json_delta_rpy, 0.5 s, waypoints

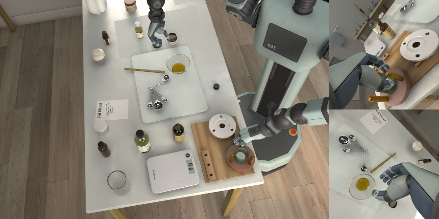R 299 -437 211, -28 49 -83, 50 -66 -56, 32, tips 13 17 104, 18 61 106, 3 61 105, -10 62 102. L 438 62 93, 1 -5 -100, -73 68 -5, 26, tips 13 -20 104, 20 -59 106, 6 -59 105, -8 -34 55. Base. Camera 977 201 1196, -36 -37 -86, -63 78 -7

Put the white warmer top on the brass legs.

{"right": {"position": {"x": -0.1, "y": -0.8, "z": -0.4}, "grip": 0.39, "thumb": {"thumb_x": 0.0, "thumb_y": -0.7, "thumb_z": 0.2}, "index": {"index_x": 0.0, "index_y": 0.2, "index_z": 0.0}, "middle": {"middle_x": 0.0, "middle_y": -0.5, "middle_z": -0.5}, "ring": {"ring_x": 0.0, "ring_y": -0.1, "ring_z": 0.0}}, "left": {"position": {"x": 0.0, "y": -0.6, "z": 24.3}, "thumb": {"thumb_x": 0.1, "thumb_y": 0.1, "thumb_z": 0.0}, "index": {"index_x": 0.0, "index_y": -0.5, "index_z": 0.0}, "middle": {"middle_x": 0.0, "middle_y": -0.1, "middle_z": 0.0}, "ring": {"ring_x": 0.0, "ring_y": -0.1, "ring_z": -0.7}}, "base": {"forward": -0.3, "left": -0.2, "turn_left": 0.0}}
